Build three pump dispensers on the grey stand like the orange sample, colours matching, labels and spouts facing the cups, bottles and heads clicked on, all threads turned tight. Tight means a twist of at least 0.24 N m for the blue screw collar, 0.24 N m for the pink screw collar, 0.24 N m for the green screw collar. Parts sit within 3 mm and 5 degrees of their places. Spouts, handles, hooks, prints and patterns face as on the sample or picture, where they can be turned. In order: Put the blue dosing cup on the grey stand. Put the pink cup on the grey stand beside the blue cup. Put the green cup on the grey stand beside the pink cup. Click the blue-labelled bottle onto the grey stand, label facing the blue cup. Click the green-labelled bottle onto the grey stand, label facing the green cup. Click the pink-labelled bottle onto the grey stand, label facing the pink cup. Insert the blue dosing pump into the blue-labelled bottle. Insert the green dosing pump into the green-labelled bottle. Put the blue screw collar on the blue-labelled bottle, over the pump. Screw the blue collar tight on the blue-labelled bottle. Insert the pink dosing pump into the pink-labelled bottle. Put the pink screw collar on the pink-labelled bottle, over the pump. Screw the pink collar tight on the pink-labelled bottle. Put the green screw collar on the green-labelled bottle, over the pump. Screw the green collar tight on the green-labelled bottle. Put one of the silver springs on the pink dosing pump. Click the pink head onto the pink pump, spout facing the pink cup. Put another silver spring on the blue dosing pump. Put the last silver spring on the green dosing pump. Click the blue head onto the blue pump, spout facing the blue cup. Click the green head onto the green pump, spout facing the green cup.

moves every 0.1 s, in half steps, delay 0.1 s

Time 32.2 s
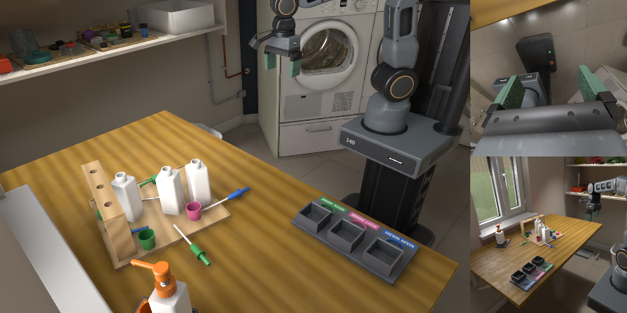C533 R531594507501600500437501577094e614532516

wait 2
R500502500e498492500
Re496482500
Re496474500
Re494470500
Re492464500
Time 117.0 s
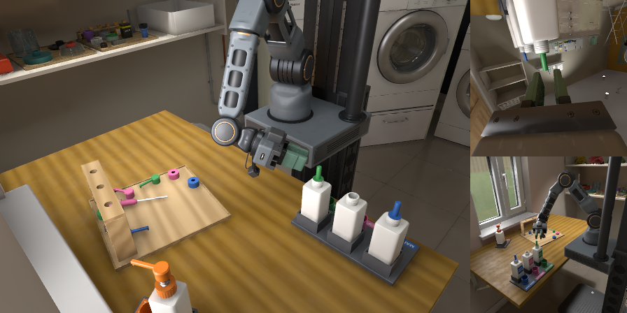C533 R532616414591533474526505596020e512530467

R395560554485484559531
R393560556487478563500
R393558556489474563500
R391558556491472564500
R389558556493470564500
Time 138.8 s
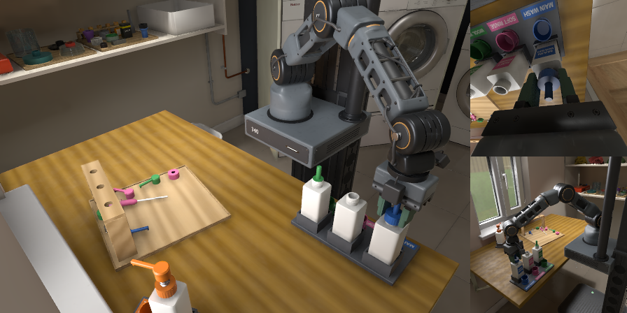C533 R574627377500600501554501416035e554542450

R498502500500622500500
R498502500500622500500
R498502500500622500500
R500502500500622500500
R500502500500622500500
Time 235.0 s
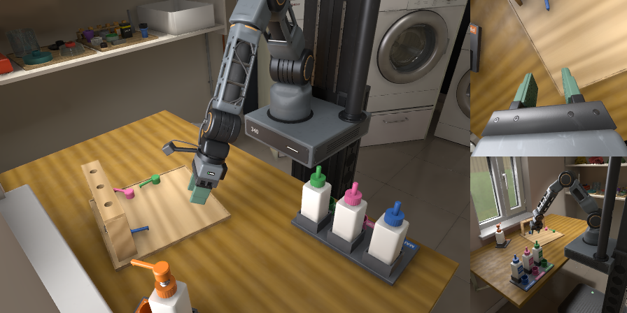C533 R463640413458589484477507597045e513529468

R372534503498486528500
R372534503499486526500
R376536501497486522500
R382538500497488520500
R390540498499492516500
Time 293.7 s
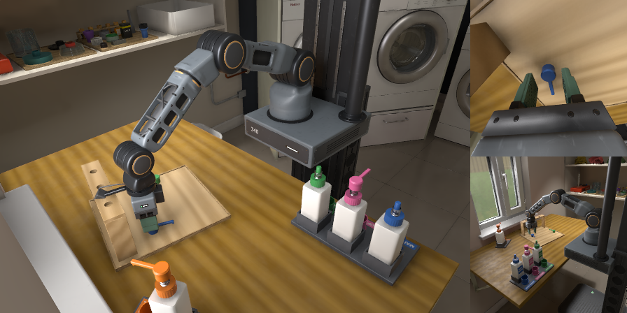C533 R435655407501600500470500595045e486562459

hold
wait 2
R500514500
R500528500500500500489
R502532500
R500526498
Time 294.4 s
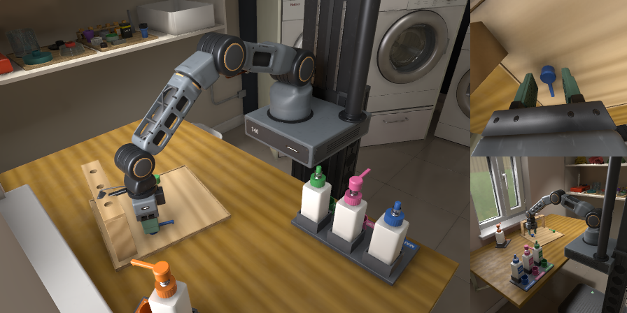C533 R435658407501600500470500595045e486564458

R500516500
R500506500
hold
R500498500500500500485
hold
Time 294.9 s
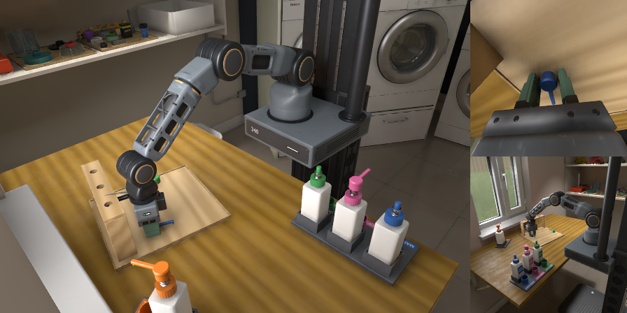C533 R436662407501600500470500595034e485566458

R500500500
hold
hold
R500500500500500500490
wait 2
R504482500
R512462497
R541448490500498500500
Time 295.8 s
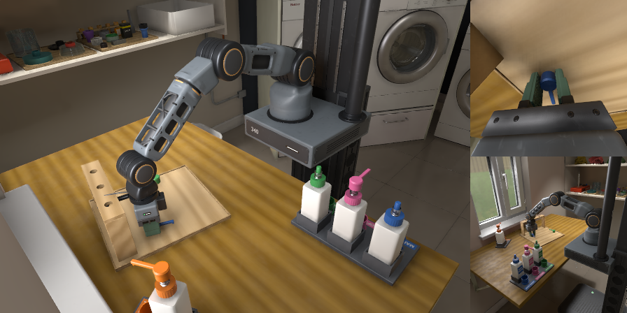C533 R436661407501600500470500595026e486565458

R575446482500496498500
R601446477500492500500
R614448474500490500500
R620450472500488500500
R620450472500488498500
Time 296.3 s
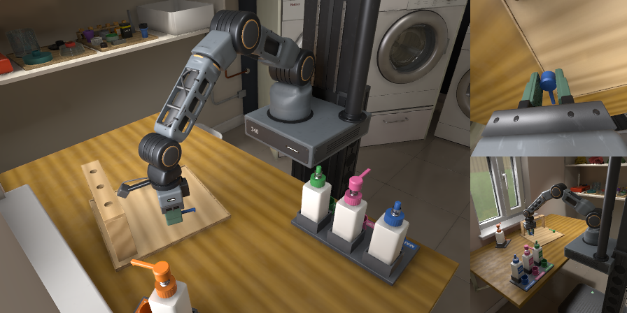C533 R455647403500600500465500594026e497549458

R622450473500488498500
R620450472500488498500
R620450472502486498500
R622450473502486498500
R622452473500488500500
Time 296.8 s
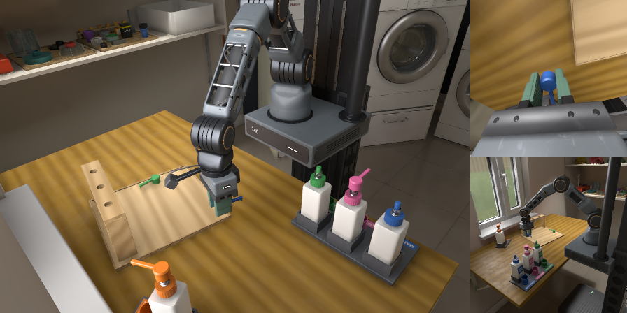C533 R486634396500600500455500589026e515536459

R620452470500488500500
R620450470500486498500
R620450470500486498500
R620450472500488500500
R620450472500488500500
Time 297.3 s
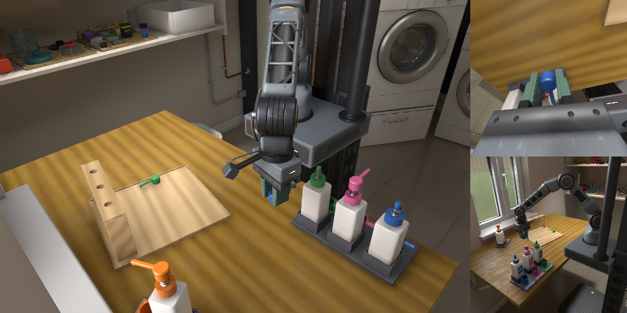C533 R518621389500600501444500583026e530530461

R620450472500488498500
R618450472500486498500
R620452472500486500500
R620454472500488500500
R616464472500490500500
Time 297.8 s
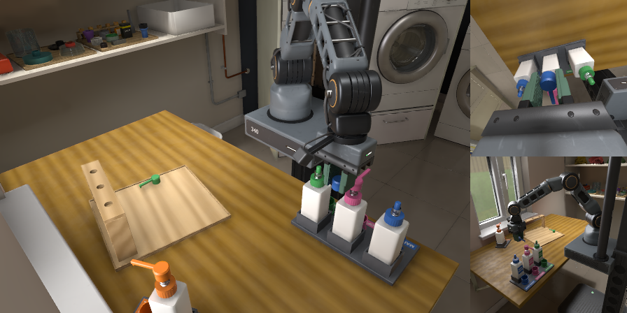C533 R549609382500600501435499576026e542530461

R607480476500492498500
R583506480
R555532487
R524548493
R508550498
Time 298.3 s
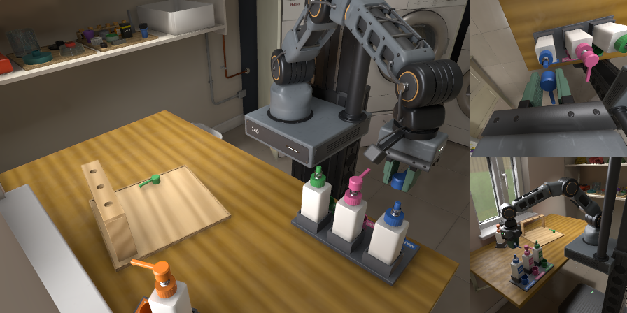C533 R573606377500600501431499572026e552536456

R500532500
R500512500
hold
hold
R498508502500498500500
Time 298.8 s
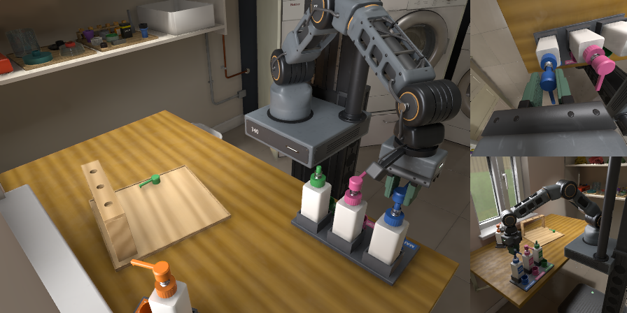C533 R574613377500600501431500572026e553538454

R498518502
R500524500
R500524500498500502500
R500524500
R498528500
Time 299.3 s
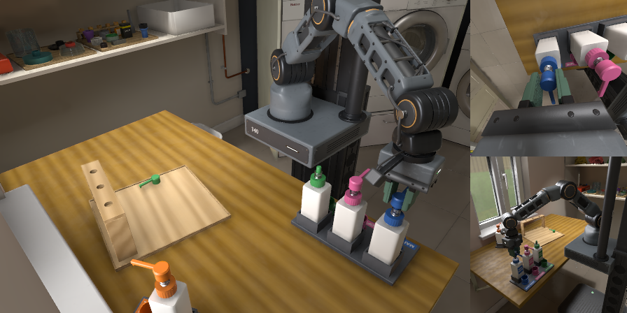C533 R574617377500600500430500572026e553539453

R498534500502500500500
R498540500
hold
R498534500
hold
hold
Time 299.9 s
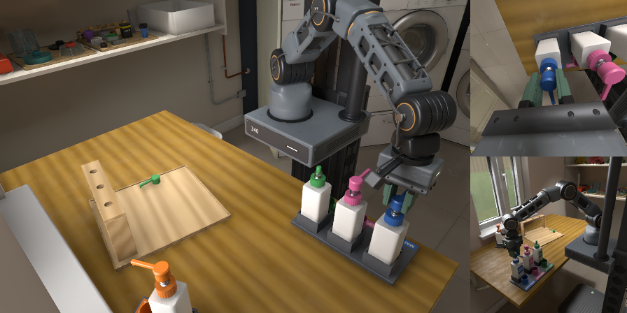C533 R574618377500600499430501572026e554539453

R498520500
R498510500502500500512
R498508500
hold
R500504500
hold
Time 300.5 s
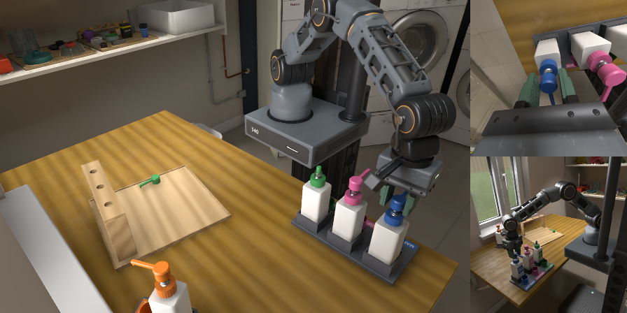C533 R574620376500600500430500572038e553540453

hold
hold
R500478500
R498456502
R488440507
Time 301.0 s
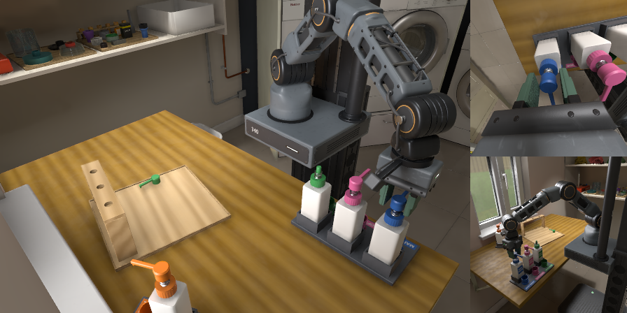C533 R574618377500600501430500572038e553539453

R473440515
R446456529502500500500
R422480544
R403506553504498498500
R397522559504496496500
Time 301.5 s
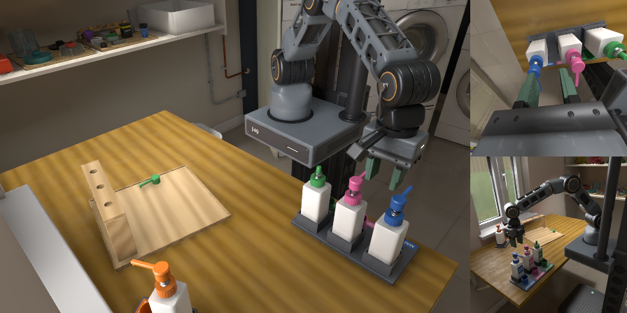C533 R564606382500600501430500572038e548531461

R393532560504496496500
R392536562506496496500
R392538562506498496500
R395538560506498496500
R395538560504496496500
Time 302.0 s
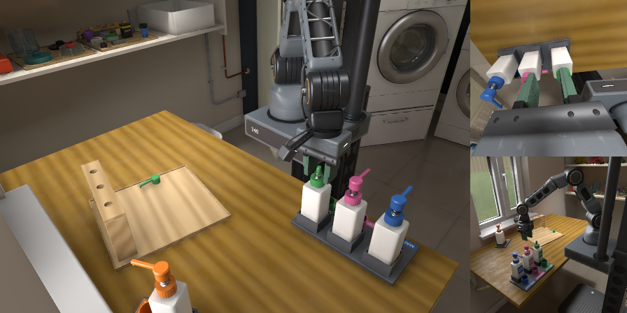C533 R536614398504600505428500570038e537524469

R393538560504496498500
R393538560506496498500
R395538558506496496500
R395540558506496496500
R393540560506498496500
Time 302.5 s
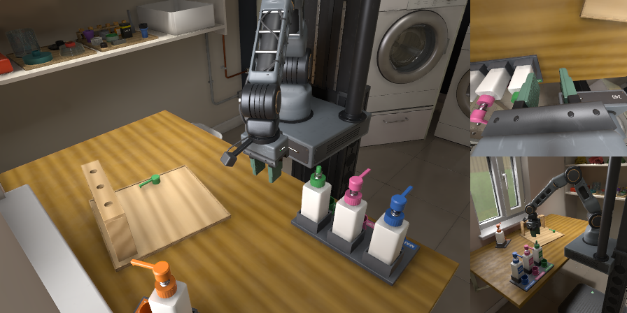C533 R509624413508599509426500567038e526523472

R393538560506498496500
R393538560504496498500
R393538558504496498500
R393538558504496496500
R393538558506496496500
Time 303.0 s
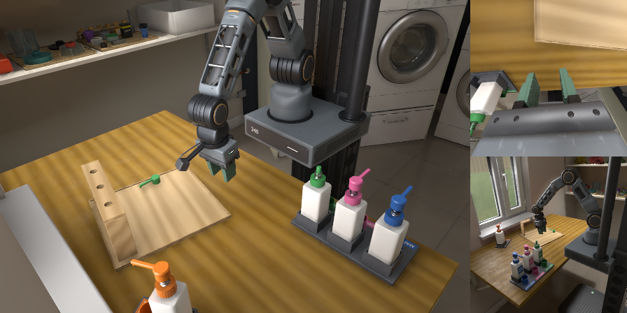C533 R482634428511598513424500565038e511527472

R393538560506496496500
R393538560
R391540560504498498500
R391540558506496496500
R393538558506496496500
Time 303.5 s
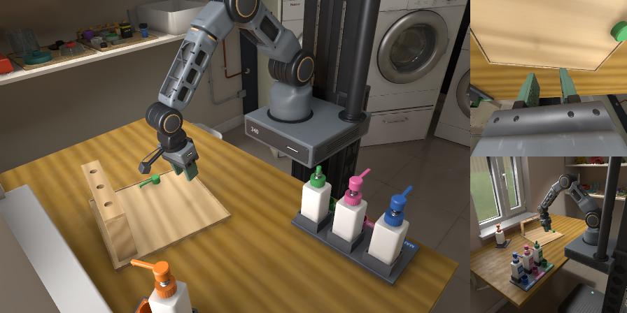C533 R454644444515597517422501563038e494537474

R395536556
R401534553502498500500
R422530542
R444520529
R471510512
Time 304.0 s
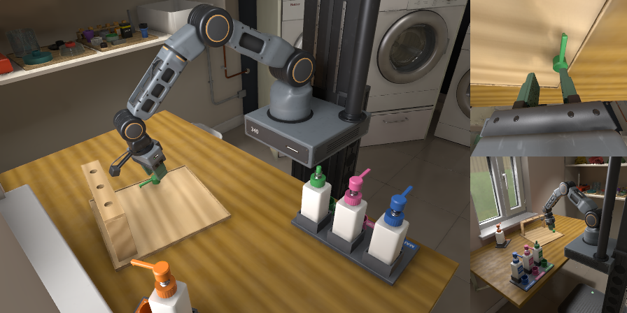C533 R429653458517596520421501561038e478551479

hold
hold
R500498500
hold
hold
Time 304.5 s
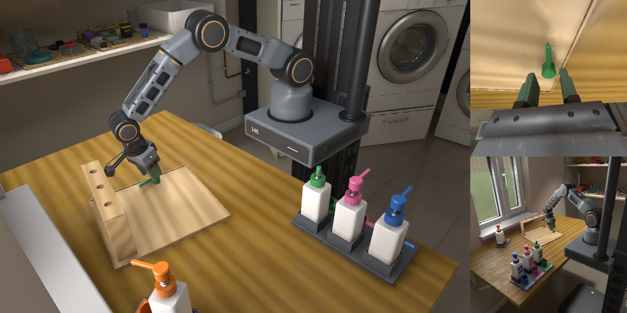C533 R425654459517597520421501561038e476554479

R500516500
R500532500
R500536500
R500530500
R500516500
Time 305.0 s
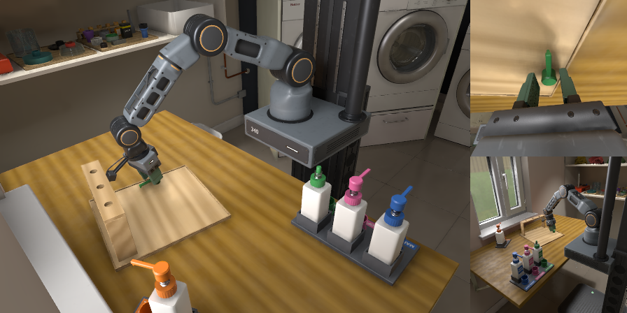C533 R425659459517596520421501561038e475557479

hold
hold
R500500500500500500481
hold
hold
hold
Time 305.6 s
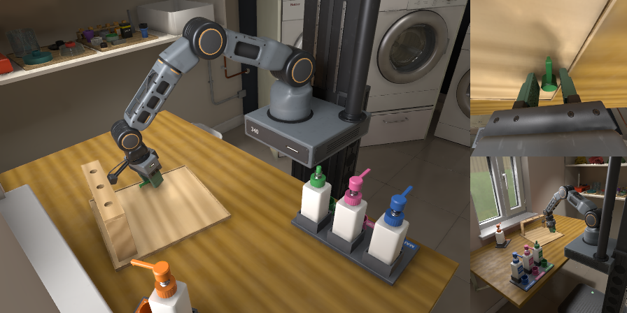C533 R425661459517597520421501561038e474558478

hold
hold
hold
hold
hold
R500500500500500500490
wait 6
R504482498
R512464495500498500500
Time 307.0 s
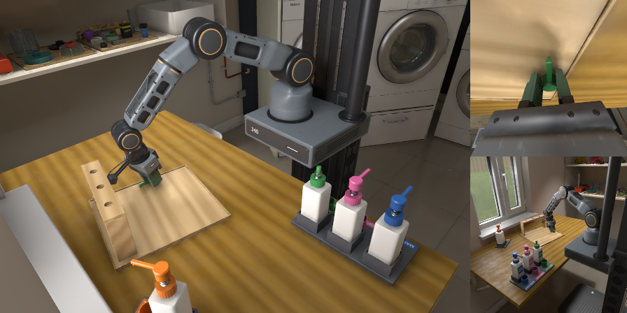C533 R425661459517596520421501561026e474558478

R539450484496486498500
R570448472492470496500
R594452461486448495500
R605456456480428495500
R605460456478416495500
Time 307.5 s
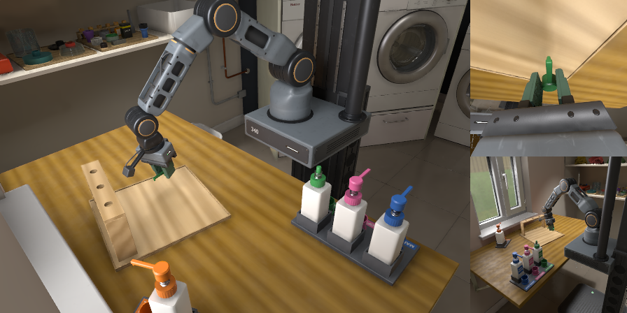C533 R441649453513598517407506537026e484544478

R602460457478412495500
R600460457480410497500
R600460457482410499500
R600462457484410501500
R600462457486410503500
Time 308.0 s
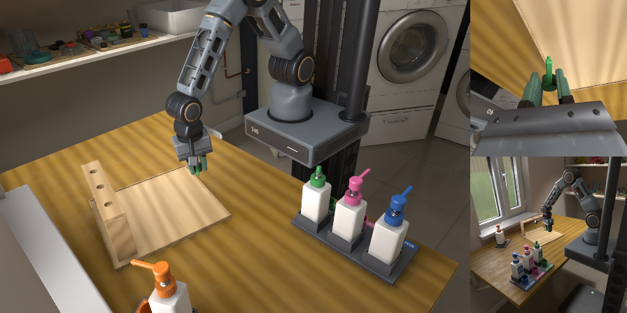C533 R467639442506600507409508459026e503528478

R600460457486410505500
R600460457488410507500
R600460457489410509500
R601460455489410511500
R601460455491410512500
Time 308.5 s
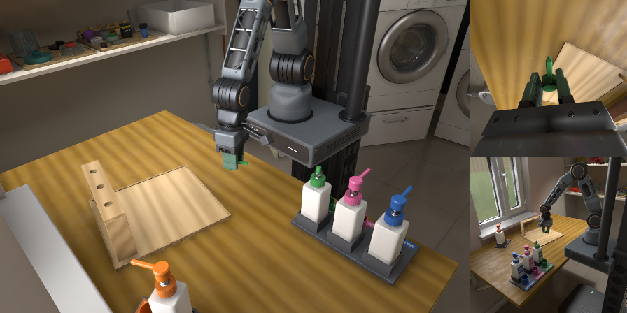C533 R494629432497600497467496406026e522518484

R601460455493410514500
R601460455495410516500
R603460455495412518500
R605460456497412520500
R605458454499416522500
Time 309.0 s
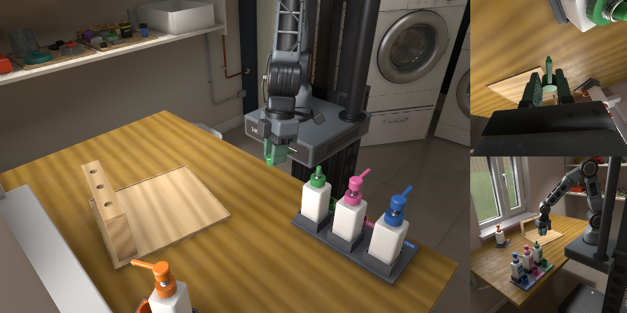C533 R520618421489598486545492411026e534515491

R603460455499434518500
R594466459499454512500
R568488470500476506500
R539508480
R517514491500498500500
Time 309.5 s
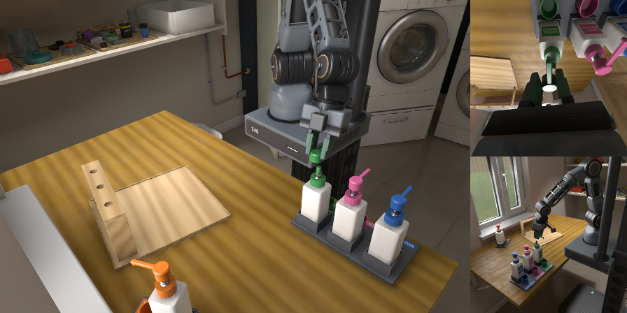C533 R542612412485597480580500439026e540514491

hold
hold
hold
R498508500
R498518500502502498500
R500524500
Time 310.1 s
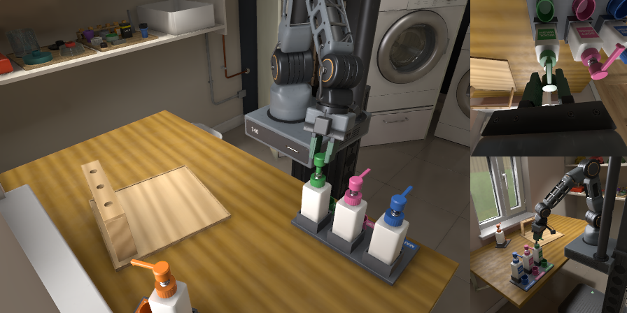C533 R543613412485597480580500440026e541515489

R500522498
R500522500
R500526500
R500530500
R500530500
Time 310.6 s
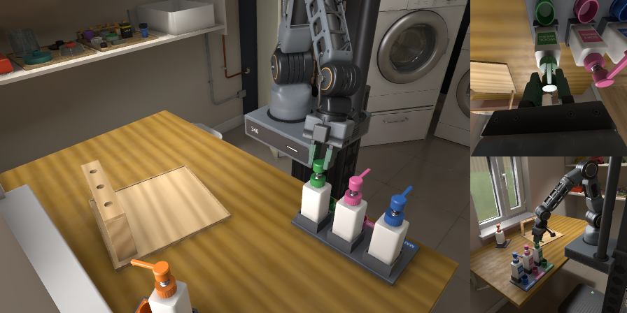C533 R543618411485597480579500439026e542516485

hold
hold
R500520500
R500510500504500498512
R500508500
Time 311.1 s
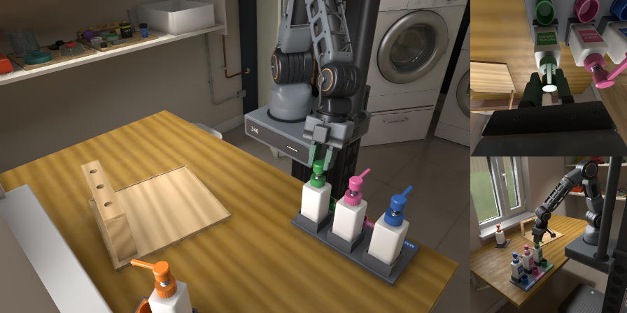C533 R543618411485597479579500439026e542516486

hold
hold
R500504500
hold
hold
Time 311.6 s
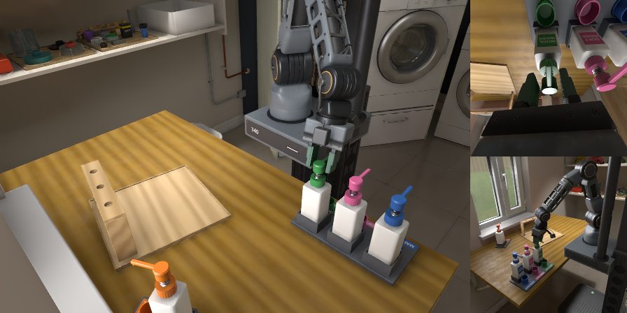C533 R543619411485597481579500439038e542516485

hold
R500478500
R500452504
R503428520506500494500
R506422542517500489540
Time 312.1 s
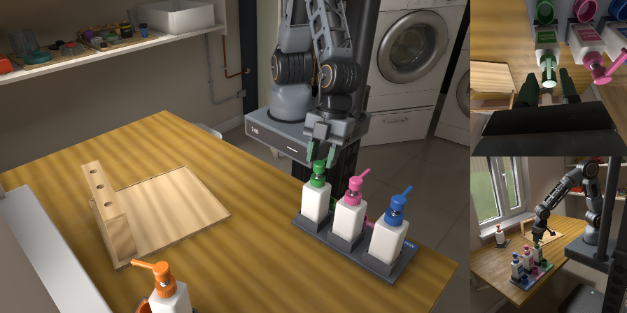C533 R543614412485597481579500439038e541515488

R508434577523500483540
R509452601525500481540
R509470595521500483540
R506482570515500489540
R504492538508500494540
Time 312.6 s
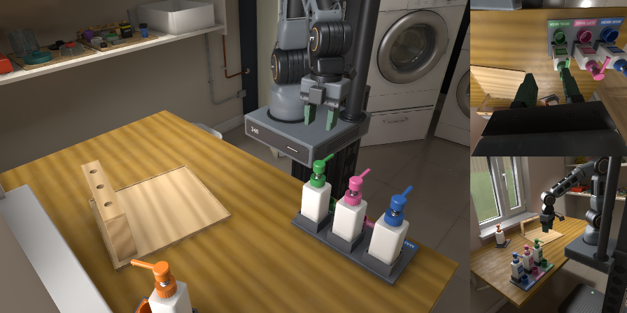C533 R545599430498600497579499439049e539512507

R501498514504500498536
hold
hold
hold
hold
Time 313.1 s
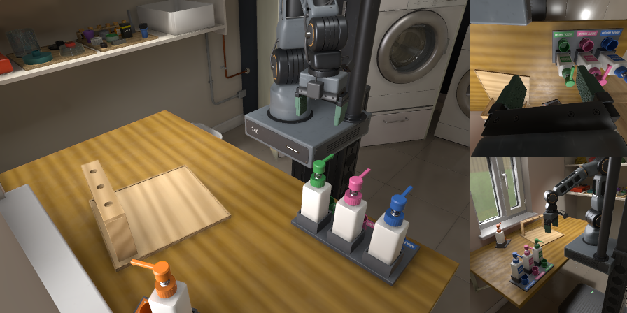C533 R545598435501600501579500439093e538512511

hold
hold
hold
hold
hold
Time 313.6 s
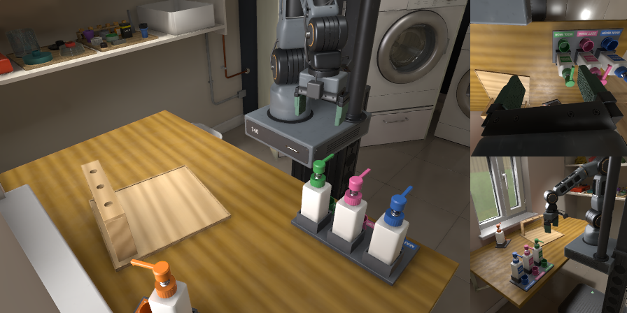C533 R545598435501600501579500439094e538512511

hold
hold
hold
hold
hold
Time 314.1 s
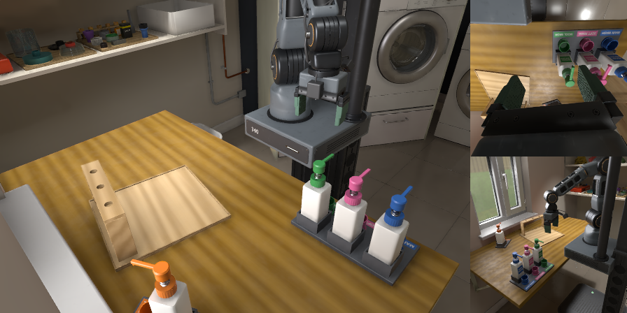C533 R545598435501600501579500439094e538512511

done
